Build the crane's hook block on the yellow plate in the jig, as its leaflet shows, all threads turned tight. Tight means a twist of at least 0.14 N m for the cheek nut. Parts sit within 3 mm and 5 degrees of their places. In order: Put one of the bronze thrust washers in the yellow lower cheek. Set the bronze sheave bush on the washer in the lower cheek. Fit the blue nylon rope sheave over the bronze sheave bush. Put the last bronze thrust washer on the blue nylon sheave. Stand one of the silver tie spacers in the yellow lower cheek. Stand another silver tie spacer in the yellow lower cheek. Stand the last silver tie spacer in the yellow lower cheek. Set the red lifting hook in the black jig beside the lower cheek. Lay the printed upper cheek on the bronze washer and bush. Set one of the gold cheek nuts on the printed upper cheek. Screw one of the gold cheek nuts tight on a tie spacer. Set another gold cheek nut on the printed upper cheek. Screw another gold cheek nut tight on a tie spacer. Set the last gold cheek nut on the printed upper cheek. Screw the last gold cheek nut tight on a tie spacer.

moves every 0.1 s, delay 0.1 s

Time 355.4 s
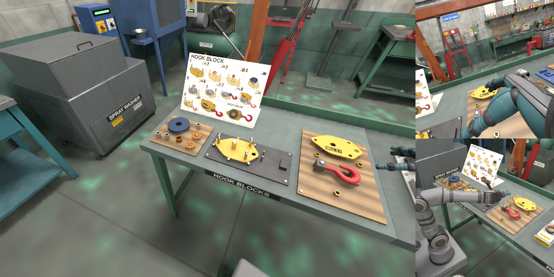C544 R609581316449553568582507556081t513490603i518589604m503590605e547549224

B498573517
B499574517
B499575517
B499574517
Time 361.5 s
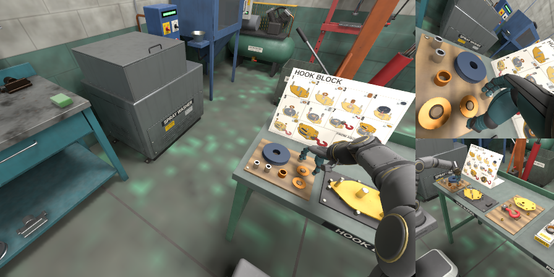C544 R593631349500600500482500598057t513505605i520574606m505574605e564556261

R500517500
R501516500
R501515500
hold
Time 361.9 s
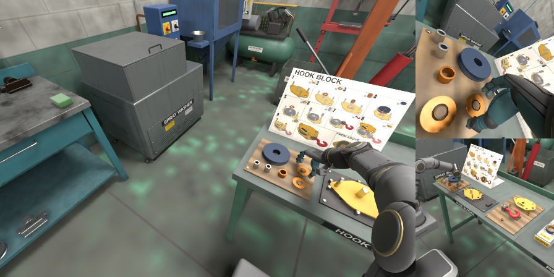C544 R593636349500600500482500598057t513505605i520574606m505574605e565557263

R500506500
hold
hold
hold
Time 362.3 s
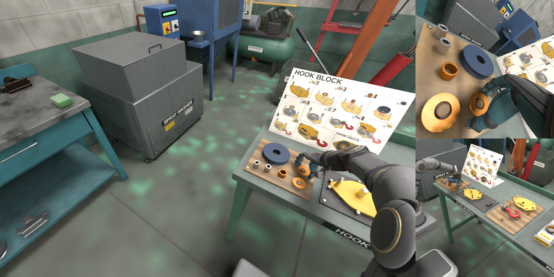C544 R593639349500600500482500598057t513505605i520574606m505574605e565557263

R500499499t500502500i500499500m500497500
Rt500504500i500497500m500495500
Rt500504500m500495500
R500500500t500504500i500496500m500495500
Rt500504500i500496500m500495500
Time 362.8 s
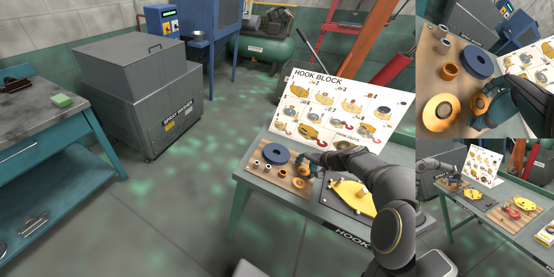C544 R593638349500600500482500598050t513508605i520572606m505569605e565557263

Rt500504500i500496500m500495500
Rt500504500i500496500m500495500
Rt500499500i500495500m500499500
Ri500495500
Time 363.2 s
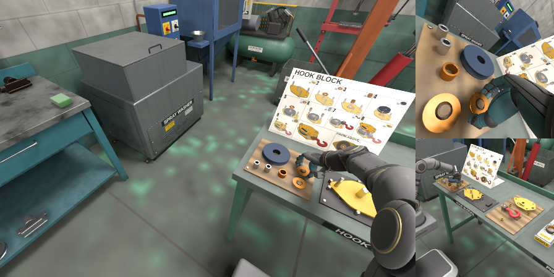C544 R593639349500600500482500598043t513510605i520566606m505565606e565557263

Ri500495500
Rt500505499i500499499m500497499
R501498499t500512499i500496499m500494499
R501488499500501500500t501517498i499493499m500492498
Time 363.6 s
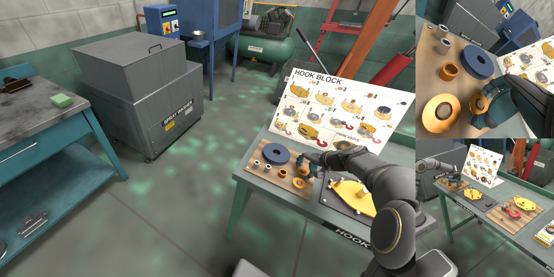C544 R593639349500600500482500598041t513511604i520565605m505564605e565557263

R502476499500503500500t501517498i499491499m500492498
R507462496500507500500t501514498
R514454491500512500500t501511499i499493499m500493499
R527457481500518500500
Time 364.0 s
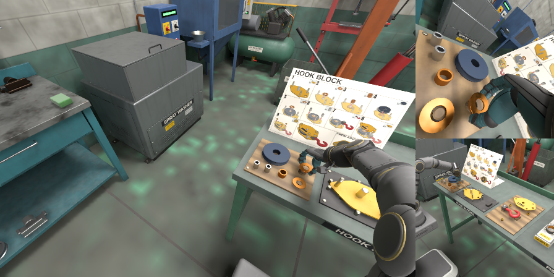C544 R595629348500600500488500599040t513512605i520564605m505564605e563555259

R539467473500523500500t501513498m500493498
R548480466500526500500t501515498i499492499
R553490463500526500500t501517497m500492497
R554496461500526500500i499491499
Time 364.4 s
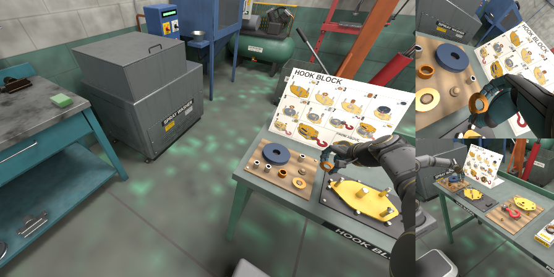C544 R608620339500600500515500599040t513511605i520564605m505563605e561552253

R554499462500526500500t500512498i500494499m500494499
R551503463500527500500
R546508468500526500500
R533514476500522500500t500513498
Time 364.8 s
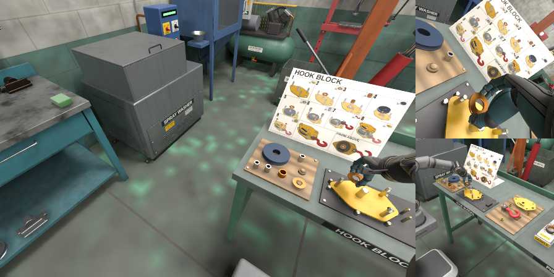C544 R625621327500600500543500590040t513511604i520564605m505563605e562551250

R520518486500517500500
R509514494
Rt501512499
hold
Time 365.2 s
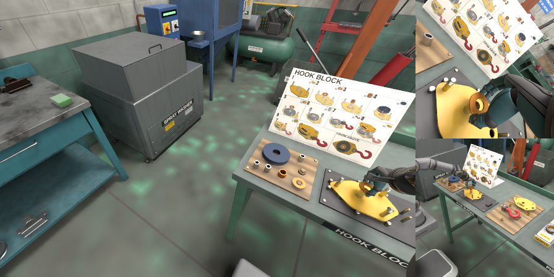C544 R630625323500600500556500583040t512511604i520564605m505564605e563551251

R500501500
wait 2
R501501501
R502503502
R503505502
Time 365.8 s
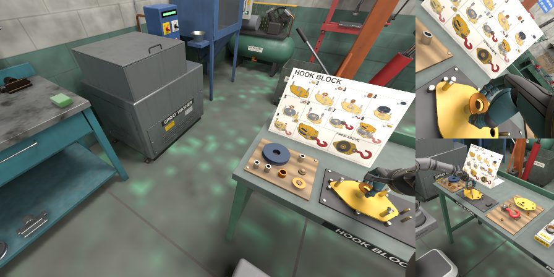C544 R630626323500600500556500583040t513511605i520564605m505563605e563552251

R502506502
R502508501
R501510500
R501514500
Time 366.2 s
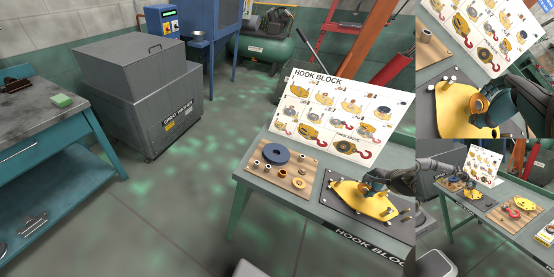C544 R630628324500600500556500583040t513511605i520564605m505563605e564552253

R500517500
R500519500
R500518499500501500500
R500513500
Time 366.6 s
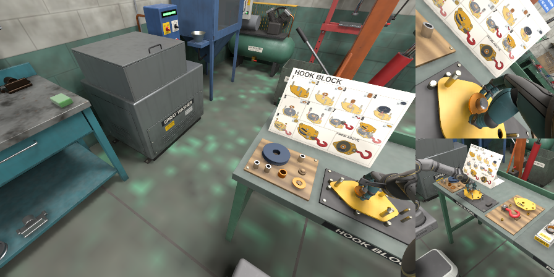C544 R630634324500600500556500583040t513511605i520564605m505563605e565553254

hold
hold
Rt502513498i499494499
hold
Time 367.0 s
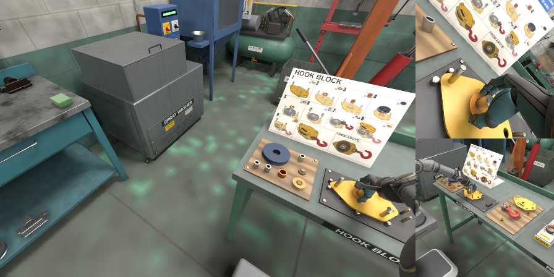C544 R630636324500600500557500582040t513511605i520564605m505563605e566553255

hold
hold
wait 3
Rt501506499i499497499m500497499
Rt500500501i500499500m500499500
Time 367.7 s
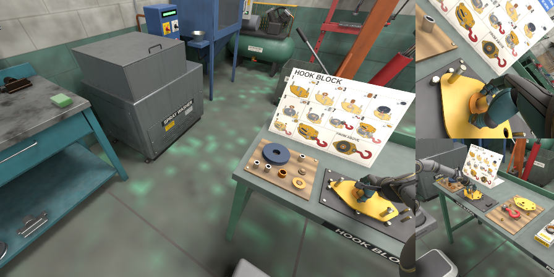C544 R630636324500600500557500582040t513511604i520564605m505563605e565553255

Rt500499500i500501500m500501500
Rt500499500i500502500m500502500
R500500500t500499500i500503500m500503500
Rt500498500i500503500m500503500
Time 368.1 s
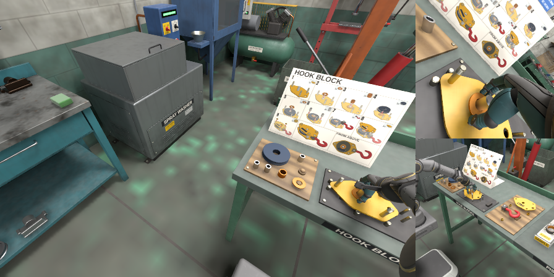C544 R630636324500600500557500582044t513509605i520566605m505565605e566553255

Rt500494500i500507500m500508500
Rt500496500m500509500
Rt500498500m500508500
Rm500505499
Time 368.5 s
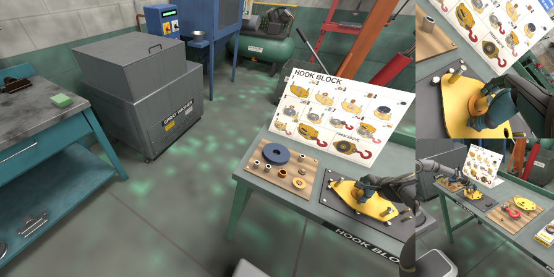C544 R630636324500600500557500582055t513505605i520572605m505573605e565553255

hold
Rm500499500
Rm500498500
Rm500497501
R500493500m500498500
R500482500501502501500
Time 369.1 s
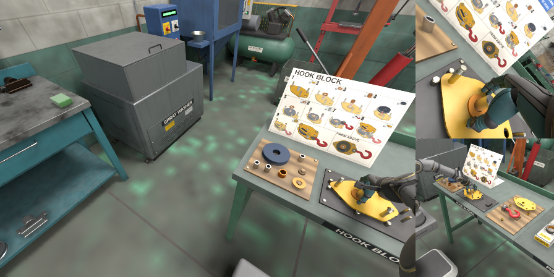C544 R630636324500600500557500582056t513505605i520573605m505574605e565553255

R493468503503505503500
R482458507506509505500
R467460512508513506500
R452472517509515507500
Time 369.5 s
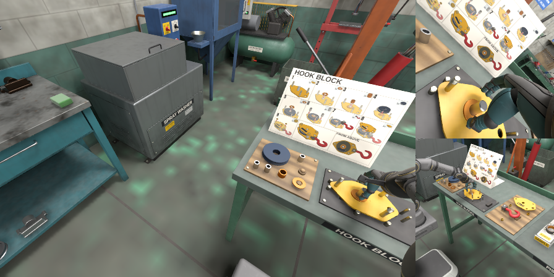C544 R627626325497600504562498579055t513505605i520573605m505573605e561551250

R442486521509516508500
R436494524510516508500
R434498525510516508500
R434499525510516508500
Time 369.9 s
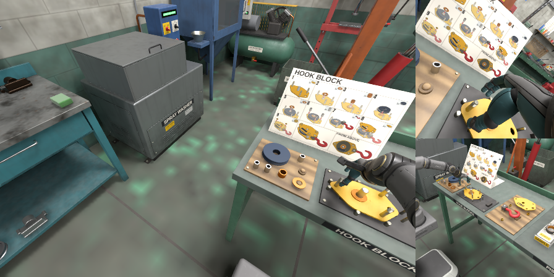C544 R608621332491598516575497566055t513505605i520573605m505573605e555549243

R434500524510516508500
R434501524510516508500
R438505523511516508500
R445513521511516508500
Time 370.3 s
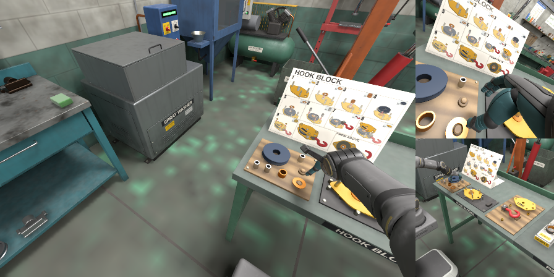C544 R589621340486595527584497554055t513505605i520573605m505573605e554548241

R458521515510515507500
R474526509508512506500
R487522504506509505500
R496514502
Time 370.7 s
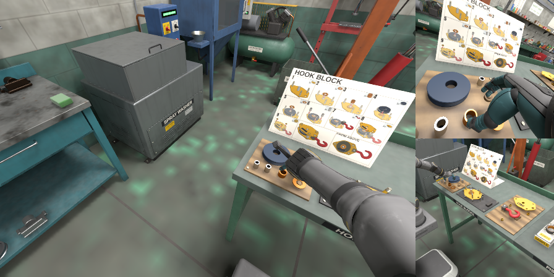C544 R573627346485590540593499538055t513505605i520573605m505573605e551549246

hold
hold
R501500500500500500500
hold
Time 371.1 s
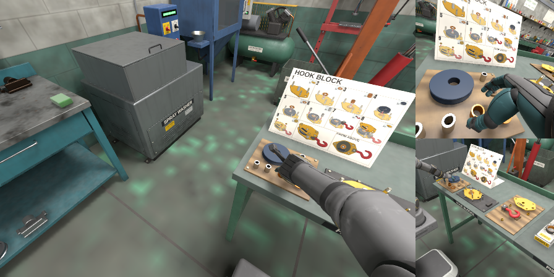C544 R572630346484589542594500535055t513505605i520573605m505573605e551549247

hold
hold
hold
R502500499
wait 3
R501499500
hold
hold
R501506499t500502500i500497500m500497500
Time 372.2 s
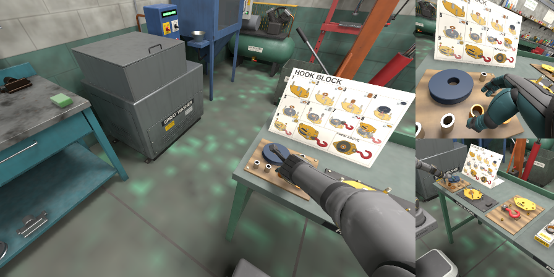C544 R572630346484589542594500535055t513505605i520573605m505573605e551549247

R500513499t500504500i500495500m500495500
R500517498t500504500i500495500
R500517499t500504500m500497500
R501516499t500504500i500498500m500498500
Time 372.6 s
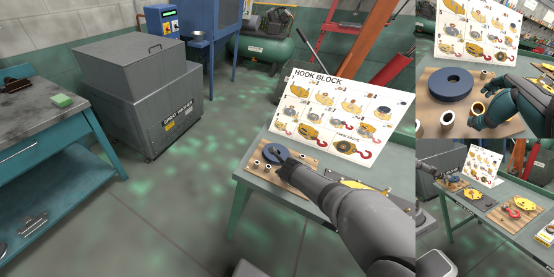C544 R572634345484589542594500535048t513508605i520568605m505569605e550550249

R501514500t500514499i499493500m500493499
R501510500t500502500i500499500m500499500
Rt500498500i500502500m500501500
hold
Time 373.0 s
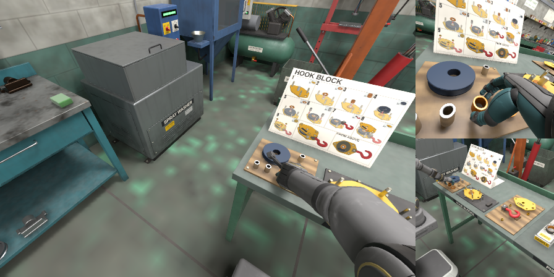C544 R572638345484589542594500535037t513516604i520565605m505565605e550551252

hold
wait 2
Rt500505500i500495500m500496500
hold
Rt500505500i500495500m500496500
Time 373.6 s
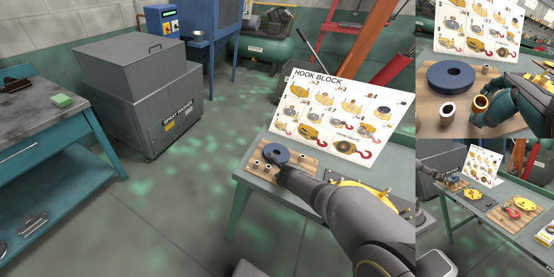C544 R572638345484589542594500535037t513514605i520564605m505564605e550551252

Rt500505500i500495500m500496500
Rt500504500i500495500m500496500
Rt500504500i500495500m500496500
Rt500504500i500495500m500496500
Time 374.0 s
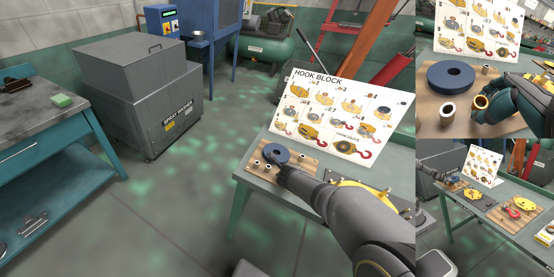C544 R572638345484589542594500535027t513519605i520558605m505559605e550551252

Rt500505500i500495500m500496501
Rt499500500i500500499m500496501
Rt500503499i500498499m500500499
Rt500508498i499496499m500499498
Rt501512497i499494499m500497498
Rt501509498i499495499m500497499
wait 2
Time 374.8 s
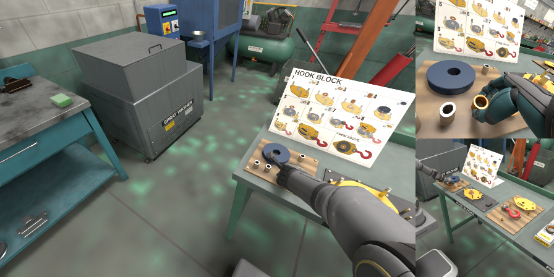C544 R572638345484589542594500535024t513521604i520557605m505557605e550551252

hold
Rt501509498
Ri499494499m500497499
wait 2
Rt501510498m500496499
hold
R500493500
R501481500500501500500
R505466498500503500500
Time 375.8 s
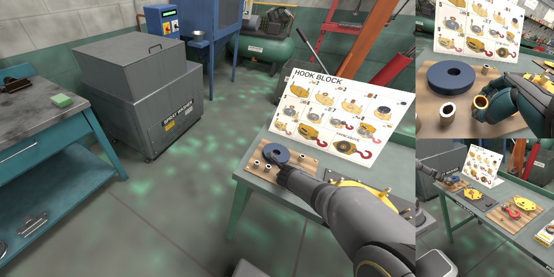C544 R572636345484589542594500535024t513521604i520557606m505557605e550550250

R514453495500506500500t501511498
R527451489500508500500
R542460483500510500500i499493498
R555474478500511500500
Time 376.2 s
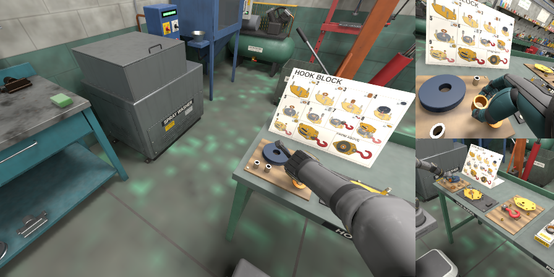C544 R579622343488589544596500527023t513521605i520557606m505557605e552548242

R563486475500512500500
R567493473500512500500
R567496473500512500500
R567497473500512500500
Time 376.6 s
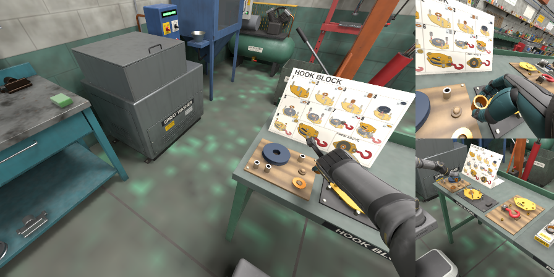C544 R597618336493589545599500516023t513521605i520557605m505557605e554548239

R567497473500512500500
R566499474500512500500
R563502475500512500500
R552509480500511500500
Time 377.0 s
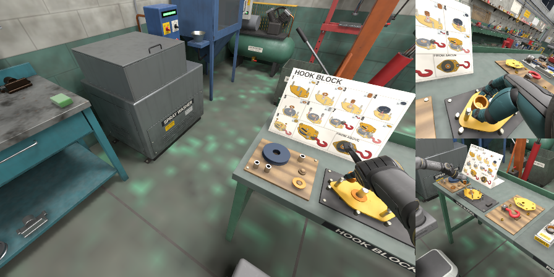C544 R621618326499589545600500501023t513521605i520557605m505557605e556549241

R535516486500509500500
R519517493500507499500
R508512497
hold
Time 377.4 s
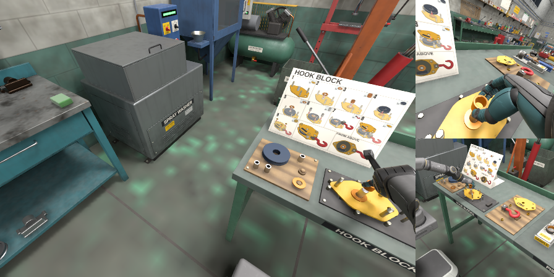C544 R630623323503589545600500492023t513521605i520557605m505557605e557549246

hold
R500500500
hold
hold
R500502501
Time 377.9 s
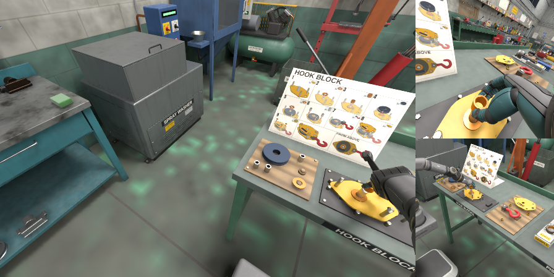C544 R630623323504589545600500492023t513521605i520557605m505557605e557549246

R499503501
R499506501
R499507500
R500509500
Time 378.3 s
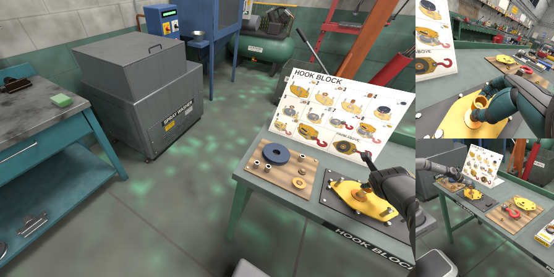C544 R630625323504589545600500492023t513521605i520557605m505557605e557550247

R500511500
R500514500
R500517500
R500518500
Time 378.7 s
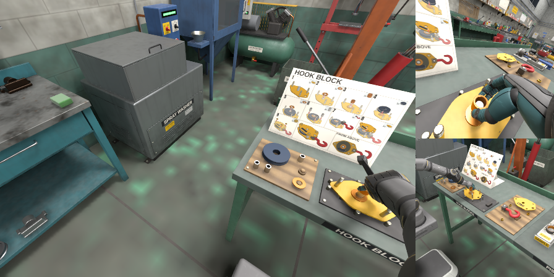C544 R630629323504589545600500492023t513521605i520557605m505557605e557550249

R500518500
R500512500
hold
hold
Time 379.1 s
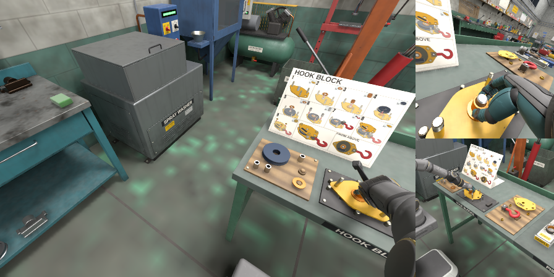C544 R630634323504589545600500492023t513521605i520557605m505557605e557551252

hold
Rt502508498i500495499m500497499
Rt501503500i500498500m500499500
Rt500499500i500501500m500501500
Rt500499500m500501500
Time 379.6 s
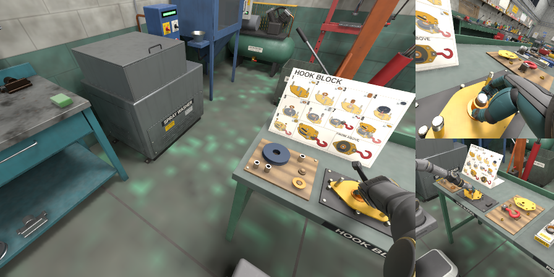C544 R630634323504589545600500492025t513520605i520558606m505558605e557551252

Rt500498500i499502500m500502500
R501500500t500498500i500502500m500502500
Rt500494500i500506500m500506500
hold
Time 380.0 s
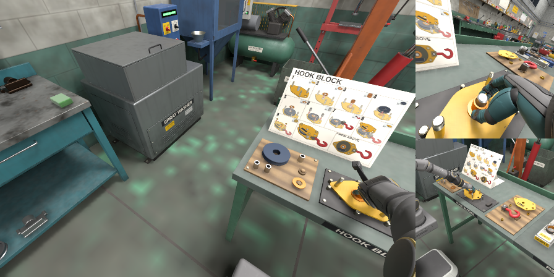C544 R630634323504589545600500492031t513518605i520561606m505561605e557551252

hold
hold
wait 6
R500498500
R500489500500499501500
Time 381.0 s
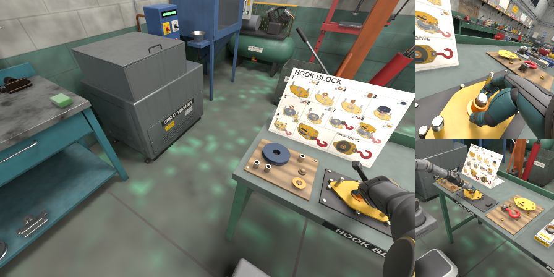C544 R630634323504589545600500492039t513514605i520565606m505565605e557551252

R499478501500497501500
R492467508501495500500
R482463516501493500500
R469471527501492500500
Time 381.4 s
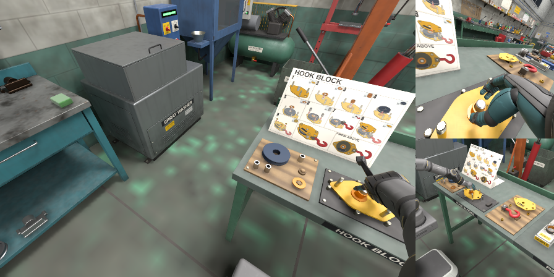C544 R628625325502589546600500496039t513514605i520565606m505565605e557550247

R459483535501491500500
R453494540501491500500
R451498543502491500500
R450500543502491501500
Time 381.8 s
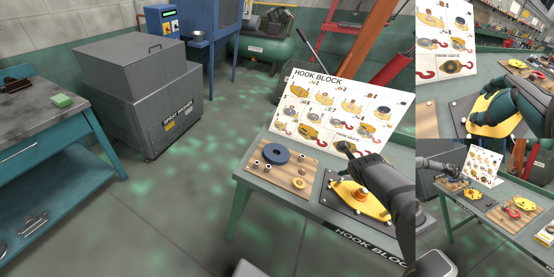C544 R613621337497588547600500506039t513514605i520565606m505565605e555550247

R449500543502491501500
R450501542501491501500
R450500542501491500500
R450500543502491500500
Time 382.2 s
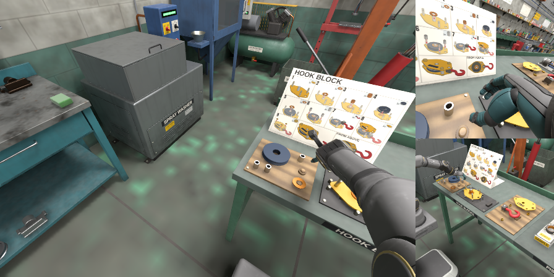C544 R596621351492588548599500516039t513514605i520565606m505565605e553551253

R450501542502492500500
R451503542502491501500
R453508540502491501500
R461516534502491501500
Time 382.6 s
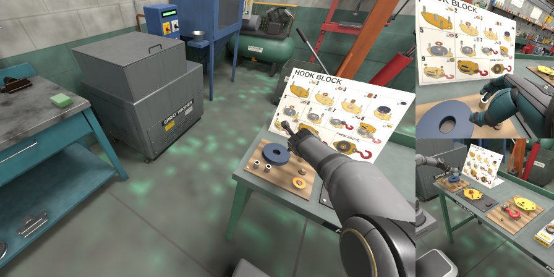C544 R582621363488587548597500524039t513514605i520565606m505565605e551553259

R469525526501491500500
R482528516501493500500
R491526508501495500500
R497517502501497501500
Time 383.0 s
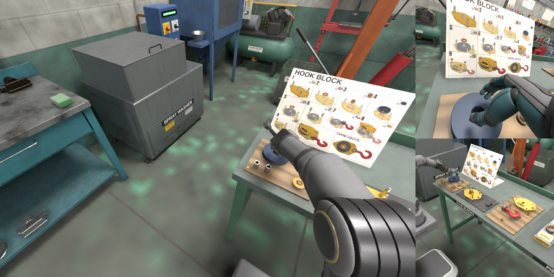C544 R572630371483586548594500534039t513514605i520565606m505565605e547558267

R500509500
hold
hold
hold
